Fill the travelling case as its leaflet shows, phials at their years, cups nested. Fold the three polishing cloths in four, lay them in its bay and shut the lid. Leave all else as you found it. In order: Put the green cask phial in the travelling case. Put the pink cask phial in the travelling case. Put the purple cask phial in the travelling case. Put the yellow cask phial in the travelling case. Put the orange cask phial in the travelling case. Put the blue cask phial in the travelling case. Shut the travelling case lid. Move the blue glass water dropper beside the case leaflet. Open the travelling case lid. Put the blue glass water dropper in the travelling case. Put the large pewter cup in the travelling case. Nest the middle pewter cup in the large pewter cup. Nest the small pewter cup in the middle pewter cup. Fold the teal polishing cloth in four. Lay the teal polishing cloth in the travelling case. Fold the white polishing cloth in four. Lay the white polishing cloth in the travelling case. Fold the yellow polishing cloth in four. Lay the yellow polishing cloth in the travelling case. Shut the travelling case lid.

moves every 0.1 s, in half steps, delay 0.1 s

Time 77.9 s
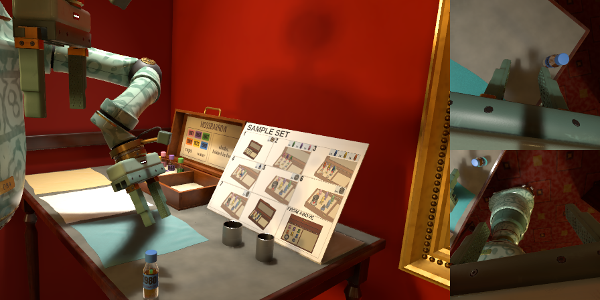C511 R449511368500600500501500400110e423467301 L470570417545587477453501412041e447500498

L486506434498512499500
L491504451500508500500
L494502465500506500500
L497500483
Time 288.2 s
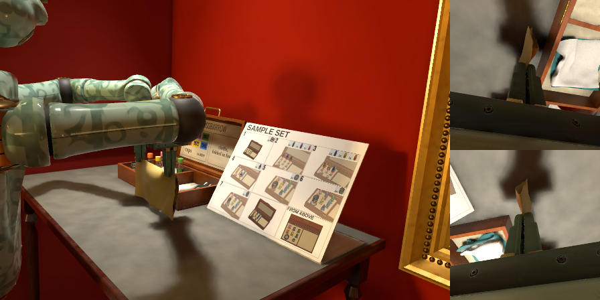C511 R469566493504600503424505436002e483518420 L440566528503600503576495564002e373515554

R545504479 L545504479
R537504482503500497500 L537502482501500496500
R527502487503500497500 L527502487501500496500
R519502490 L519502490503500497500
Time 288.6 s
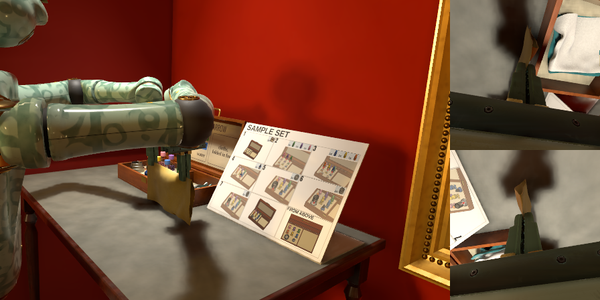C511 R479567488506600505424508436002e486518414 L449567524506600505576493564002e380516550

R509508492501500498500 L508508494
R501514496501500498500 L500514497501500498500
R495522496 L494522498500500497500
R493526496503500497500 L491526495503500497500
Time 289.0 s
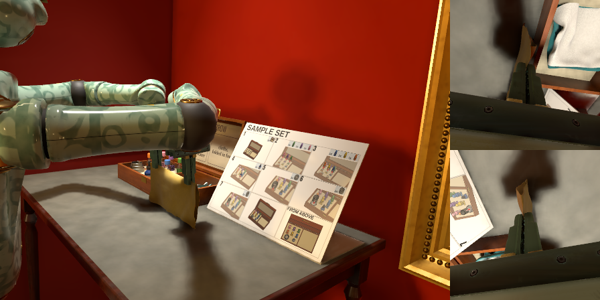C511 R481569487507600506424509436002e487520412 L451570523507600506576491564002e381518550

R485526490503500497500 L486526488503500497500
R477522480503500497500 L479522482503500497500
R471516475503500497500 L471516475503500497500
R468512472503500497500e506518481 L468512472503500497500
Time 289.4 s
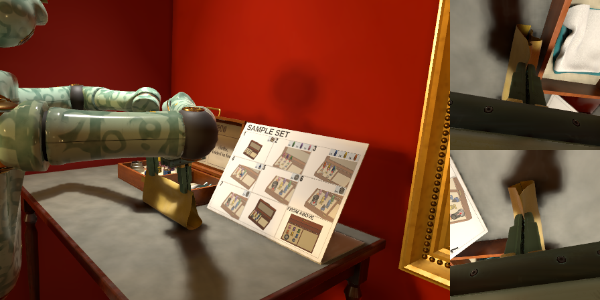C511 R478574485509599508424512436002e488523410 L448575520509599507576489564002e380520551

R468512472 L467512471503500497500
R467512471501500498500 L467514474
R467514471503500497500 L467514474501500498500
R468514472503500497500 L468514472501500498500
